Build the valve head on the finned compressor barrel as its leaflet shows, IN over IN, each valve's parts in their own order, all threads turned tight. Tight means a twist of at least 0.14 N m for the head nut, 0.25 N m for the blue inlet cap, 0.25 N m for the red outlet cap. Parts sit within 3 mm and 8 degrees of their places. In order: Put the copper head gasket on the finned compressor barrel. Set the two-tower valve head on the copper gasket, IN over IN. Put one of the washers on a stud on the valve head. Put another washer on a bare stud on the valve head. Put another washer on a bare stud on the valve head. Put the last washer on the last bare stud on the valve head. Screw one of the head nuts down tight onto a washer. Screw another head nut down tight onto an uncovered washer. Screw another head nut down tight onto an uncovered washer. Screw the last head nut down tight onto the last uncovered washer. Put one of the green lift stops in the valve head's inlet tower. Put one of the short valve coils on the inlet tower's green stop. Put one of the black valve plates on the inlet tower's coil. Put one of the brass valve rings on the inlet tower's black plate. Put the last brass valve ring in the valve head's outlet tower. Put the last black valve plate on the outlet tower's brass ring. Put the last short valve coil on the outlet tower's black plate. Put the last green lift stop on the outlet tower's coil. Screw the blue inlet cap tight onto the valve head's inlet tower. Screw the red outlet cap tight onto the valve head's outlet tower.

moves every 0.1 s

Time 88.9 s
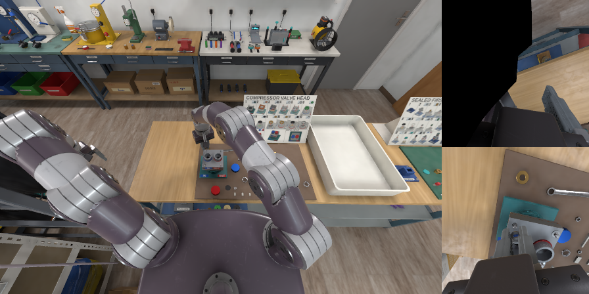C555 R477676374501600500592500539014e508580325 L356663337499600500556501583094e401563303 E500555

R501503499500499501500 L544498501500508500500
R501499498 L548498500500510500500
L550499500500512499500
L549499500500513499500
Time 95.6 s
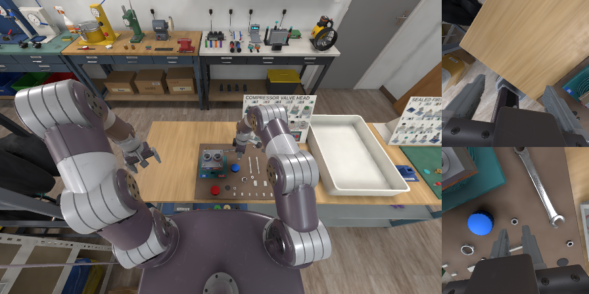C555 R524697377500600500523500597023e532584334 L415663339500600500588500548094e432546303 E500555

R501516498500498500500
hold
R500500499501500500500
hold
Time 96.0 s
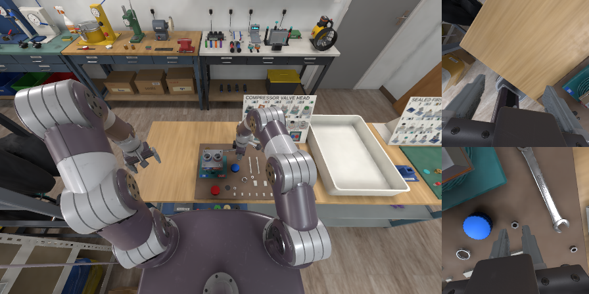C555 R524701376500600500521500598023e532588335 L415663339500600500588500548094e432546303 E500555

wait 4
R500499499
hold
R500499500
hold
hold
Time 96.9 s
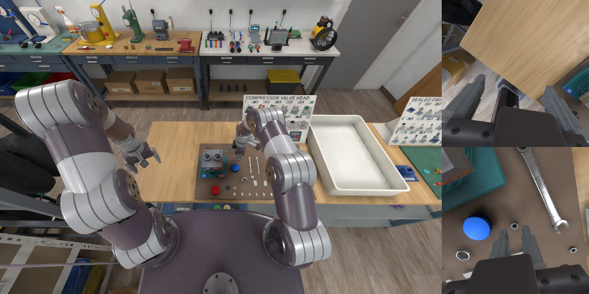C555 R524701377500600500521500598023e532588335 L415663339500600500588500548094e432546303 E500555

R500507498500506500500
R500515498500511500500
R501516499500507500500
R501513499500502500500
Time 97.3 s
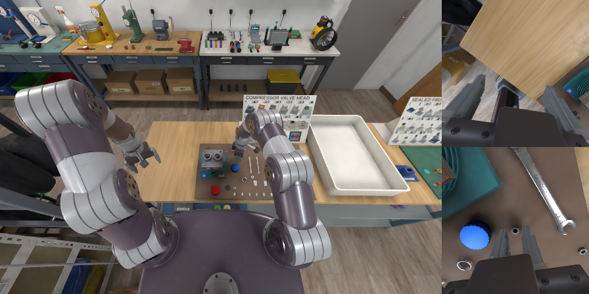C555 R524706376500600500531500595023e532592336 L415663339500600500588500548094e432546303 E500555

R501510499
R500507499
hold
L501499499
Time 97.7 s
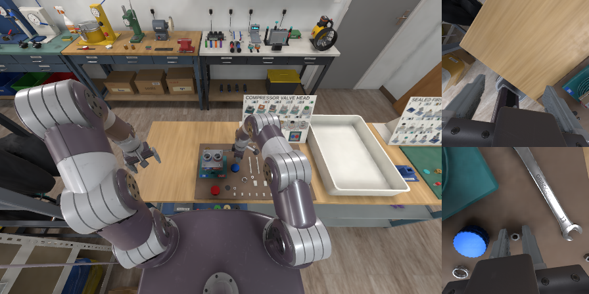C555 R524710377500600500531500595023e532595337 L415663339500600500588500548094e432546303 E500555

hold
hold
R501499499500500500486
hold
hold
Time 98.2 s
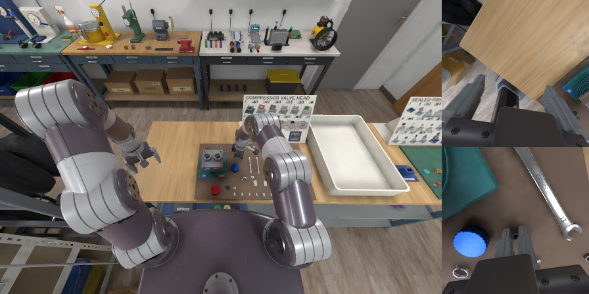C555 R524710377500600500531500595012e532595337 L415663339500600500588500548094e432546303 E500555

hold
R501499499500500500496
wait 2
R498489498500491500500
R495479498500480500500
R491474498500468500500
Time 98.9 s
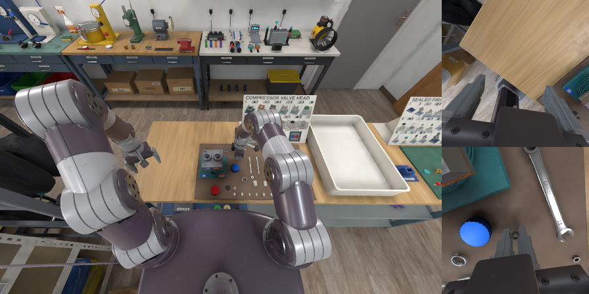C555 R523705376500600500517500599012e531591336 L415663339500600500588500548094e432546303 E500555

R488474498500459500500
R487475498500454501500
R486477497499452501500
R486478497500453500500
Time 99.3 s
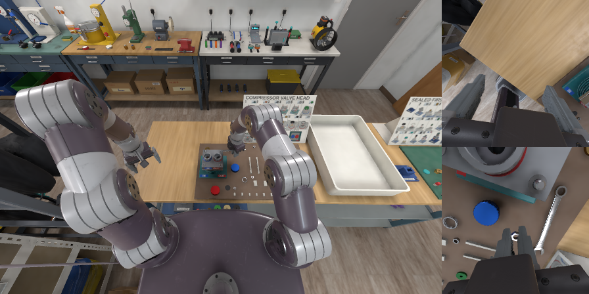C555 R516694376500600500443500582012e528583333 L415663339500600500588500548094e432547303 E500555

R484478497500453500500
R481476497500454501500
R477472497500458501500
R472469496500474500500
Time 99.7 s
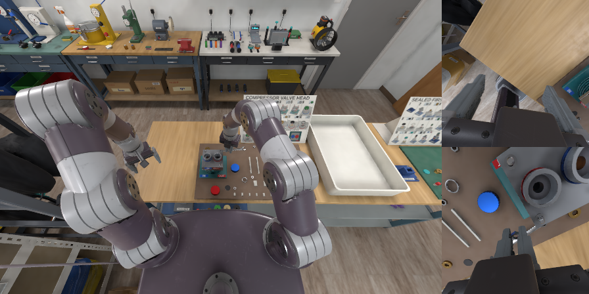C555 R508684375500600501407500536012e524576329 L415663339500600500588500548094e432547303 E500555

R469471495499491500500
R475485496
R484500497
R493504498
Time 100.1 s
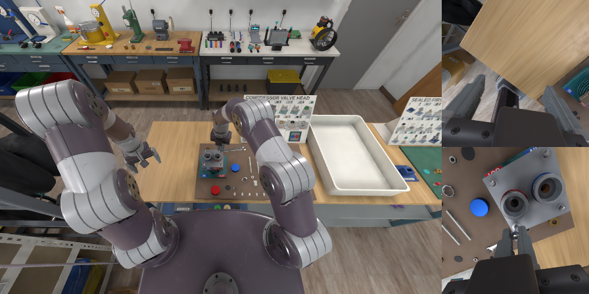C555 R497678373501600500404501528012e518573326 L415663339500600500588500548094e432547303 E500555

hold
R501500499
hold
R501499499
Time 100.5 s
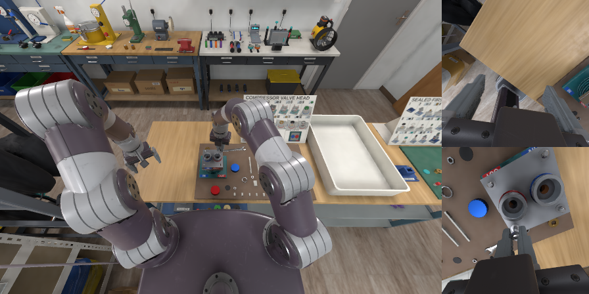C555 R497678373500600500404500528012e518574326 L415663339500600500588500548094e432546303 E500555

hold
R501501499
R501504499
R501506499
R501505499
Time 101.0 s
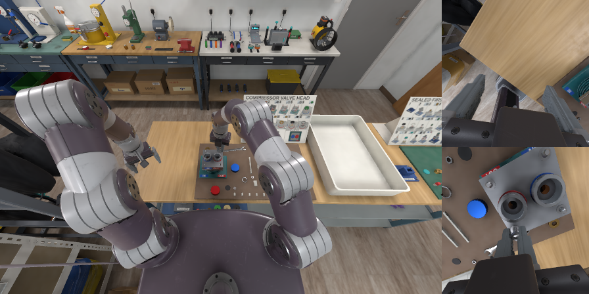C555 R497680373500600500404500528012e518575326 L415663339500600500588500548094e432547303 E500555

R501504499
R501503499
R502503499
R501503499
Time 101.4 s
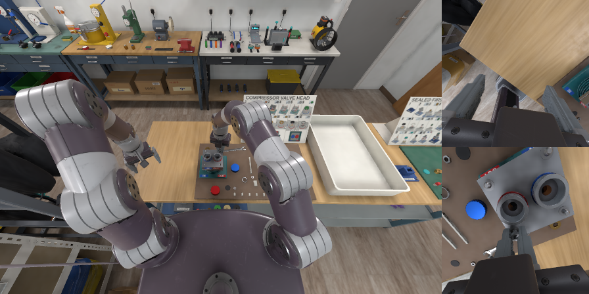C555 R497682373500600500404500528012e518576327 L415663339500600500588500548094e432547303 E500555

R501502499
hold
hold
R501499500500522500500
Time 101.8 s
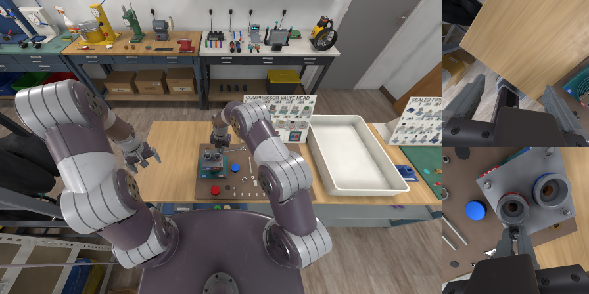C555 R497682373500600500404500528012e517577327 L415663339500600500588500548094e432547303 E500555

R501499500500544500500
R501499500501550499500
R501499499500550499500
R501499499500551500500
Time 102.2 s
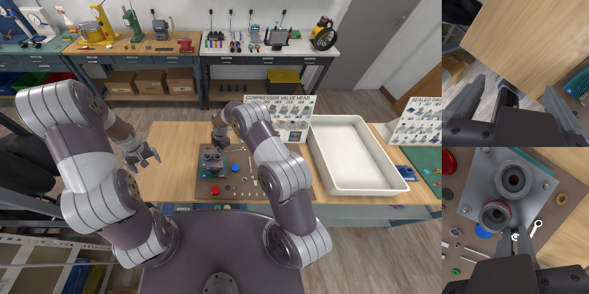C555 R497682374500600500446500584012e517577327 L415663339500600500588500548094e432547303 E500555

R501499499500551500500
R501499499500550499500
R501499499500550499500
R501499499500550500500
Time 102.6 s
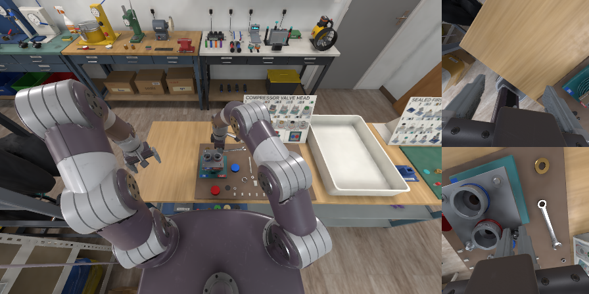C555 R497682374501600500521500598012e517577327 L415663339500600500588500548094e432546303 E500555

R501499499500550500500
R501499499500550500500
R501499498500551500500
R501499498500551500500
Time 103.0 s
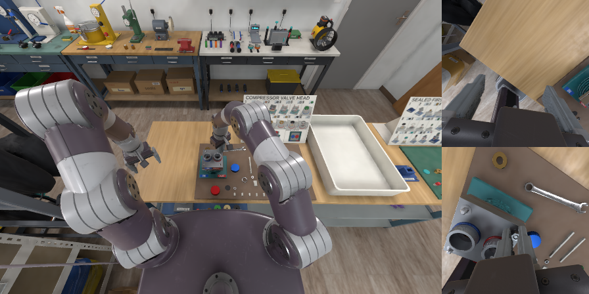C555 R497682374500600500584500555012e517577327 L415663339500600500588500548094e432546303 E500555

R501499498500550500500
R501499498500550500500
R501499498500551500500
R501499498500551500500
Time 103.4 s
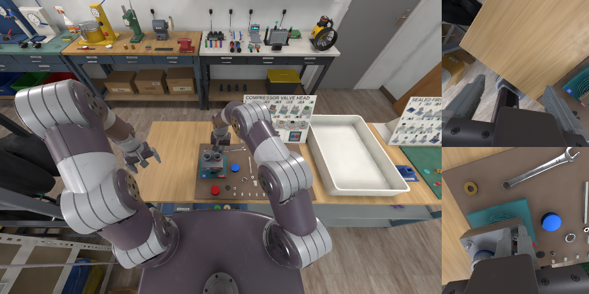C555 R497682374500600500598500480012e518577327 L415663338500600500588500548094e432546303 E500555

R501499498500551500500
R500499498499551500500
R500499498500550500500
R500499498500550500500
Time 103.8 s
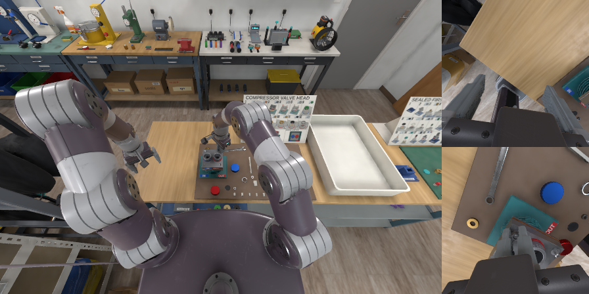C555 R497683374500600500555500417012e517577327 L415663339500600500588500548094e432546303 E500555

R500499498500550500500
R500499498500550500500
R500499498500550500500
R500499498500551500500
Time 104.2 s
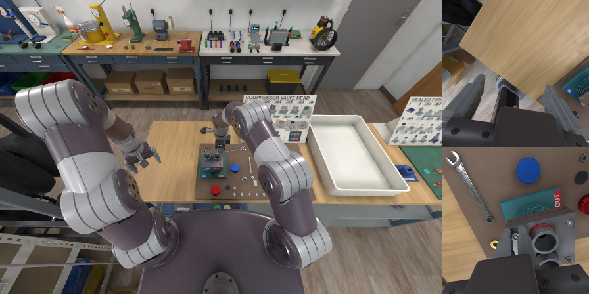C555 R497683374500600500491500400012e518577327 L415663339500600500588500548094e432546303 E500555

R500499499500547499500
R500499499500529500500
R500499499500510500500
hold
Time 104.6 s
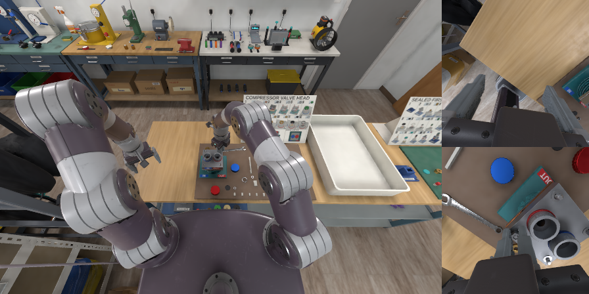C555 R497683373500600500440500420012e517577327 L415663339500600500588500548094e432547303 E500555

hold
R500499499500500501510
R500499499500500501506
R500499500500496500500
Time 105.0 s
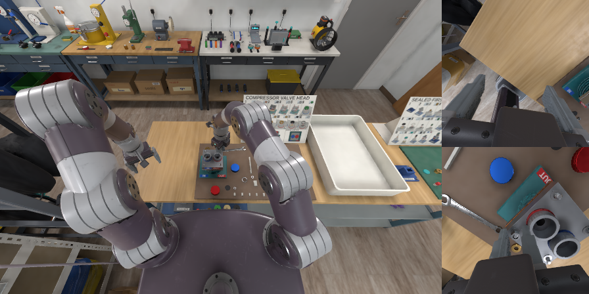C555 R497683373500600500440500420018e518577327 L415663339500600500588500548094e432547303 E500555

R500499500500477500500
R501499499500458500500
R501499498500449501500
R501499499500448501500
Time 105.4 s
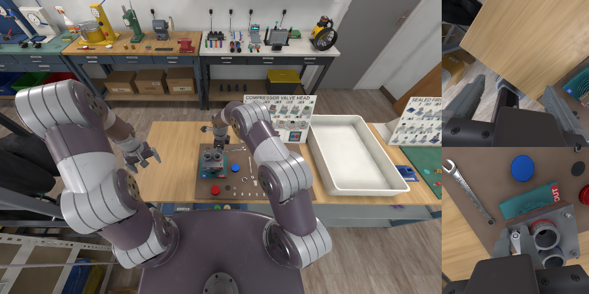C555 R497682374500600500490500401018e518577327 L415663339500600500588500548094e432547303 E500555

R501499499500448501500
R501499499500447501500
R502499499500448500500
R501499499500447500500
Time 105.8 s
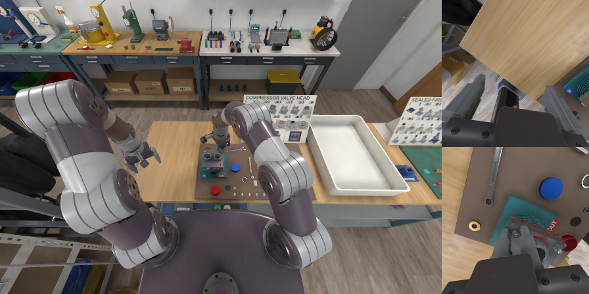C555 R497682374500600500564500423018e518577327 L415663339500600500588500548094e432547303 E500555

R501499498500447501500
R501499499500447501500
R501499499500448500500
R501499499500449500500
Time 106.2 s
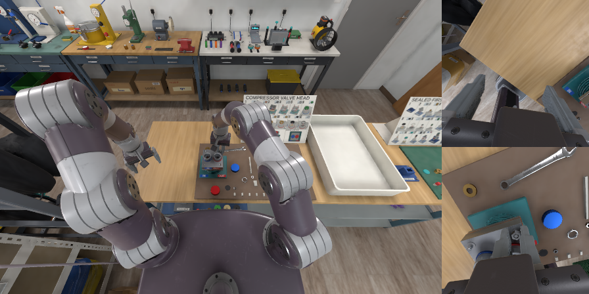C555 R497682374500600500600500494018e517577327 L415663339500600500588500548094e432547303 E500555

R501499499500449501500
R501499499500448501500
R501499499500448500500
R501499499500447500500
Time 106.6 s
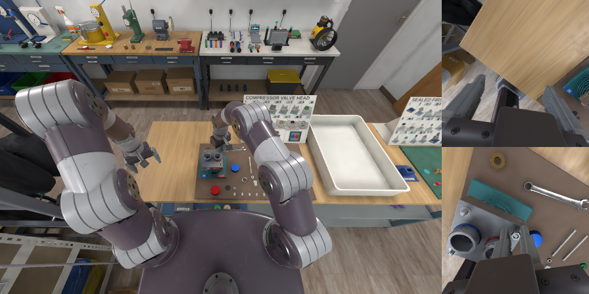C555 R497682374500600500580500559018e518577327 L415663339500600500588500548094e432547303 E500555

R501499499500448500500
R501499499500448501500
R501499499500448501500
R502499499500448500500
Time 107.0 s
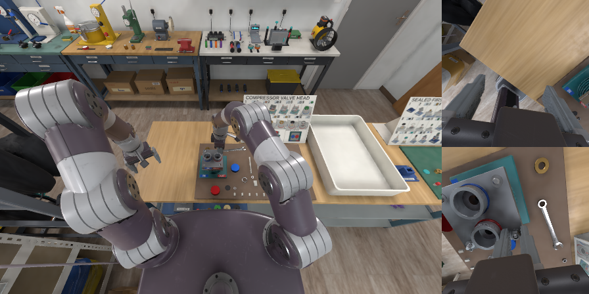C555 R497682374500600499503501600018e518577327 L415663339500600500588500548094e432547303 E500555

R501499499501448500500
R501499499500448501500
R501499499500448501500
R501499499500447501500
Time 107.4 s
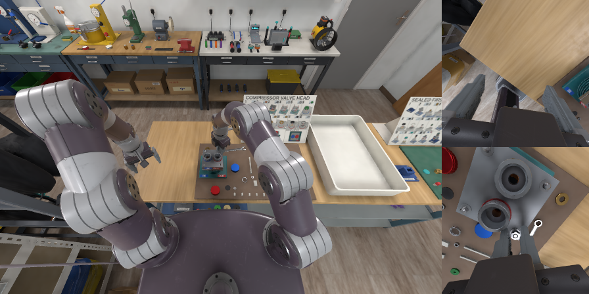C555 R497682374500600500430500571018e518577327 L415663339500600500588500548094e432547303 E500555

R501499499500448500500
R501500499501452500500
R501499499501470501500
R501499499500490501500
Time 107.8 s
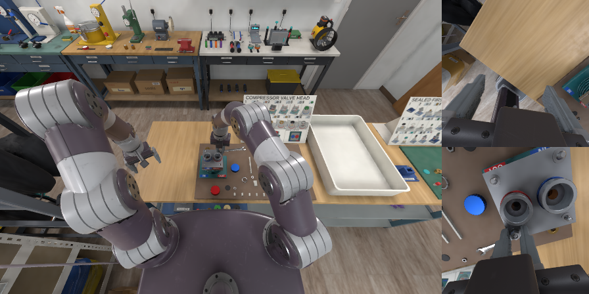C555 R497682374500600500401500513018e518577327 L415663339500600500588500548094e432547303 E500555

hold
R501499499500500500500
R501499499500500500490
hold
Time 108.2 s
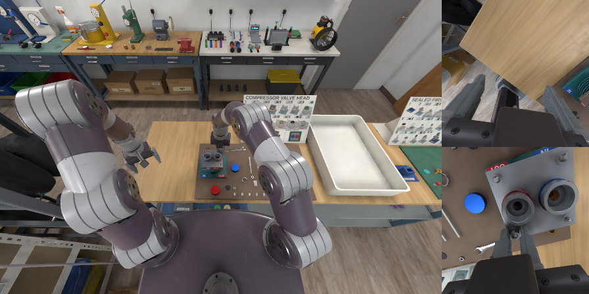C555 R497682374500600500401500512012e518577327 L415663339500600500588500548094e432547303 E500555

hold
hold
R501499499500504500500
R501499499500522500500
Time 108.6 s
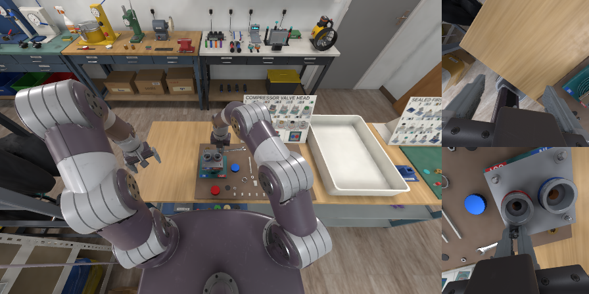C555 R497682374500600500402500519012e518577327 L415663339500600500588500548094e432547303 E500555

R501499499500542500500
R500499499500551499500
R500499499500552499500
R500499499500552500500
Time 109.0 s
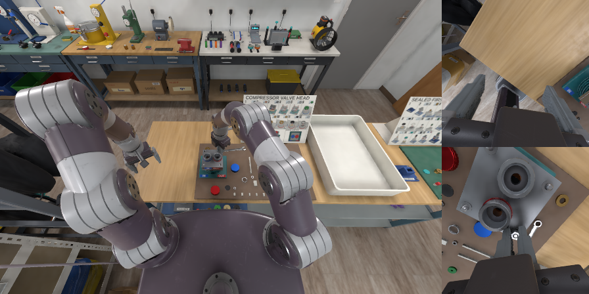C555 R497682374500600500443500582012e517577327 L415663339500600500588500548094e432547303 E500555

R500499499500552500500
R500499499500553499500
R500499499500553499500
R500499499500552500500
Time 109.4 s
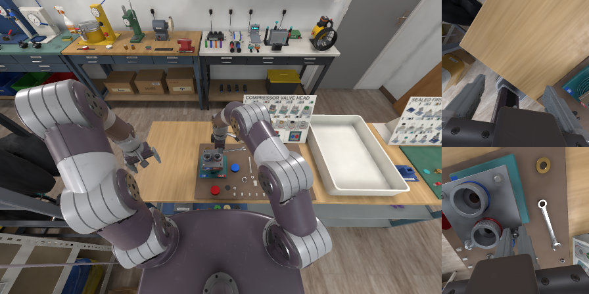C555 R497682374501600500519500598012e517578327 L415663339500600500588500548094e432547303 E500555

R500499499501552500500
R500499499501553500500
R500499499500553500500
R500499499500552500500
